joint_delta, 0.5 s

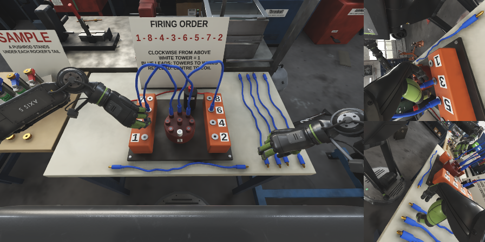R joints 59 92 -86 118 -63 54 99, 279 -321 911, 1 -1 -100, 0 100 -1, 40, tips 15 19 124, 24 74 125, 6 74 125, -10 40 66, -21 39 59. L joints 52 60 -59 113 -67 66 60, 396 137 983, 45 -48 -75, 80 59 10, 24, tips 14 -27 124, 23 -66 126, 7 -66 125, -10 -41 69, -21 -40 59. Torso joints 475. Base. Head 0 57. Camera 92 -1 1430, 54 0 -84, 0 -100 0

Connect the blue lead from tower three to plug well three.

R500500500500500500500500t500500500i500501500m500500500r500500500l500500500 L360558562516610366280501t500501500i500500500m500500500r500500498l500501501 B500500500
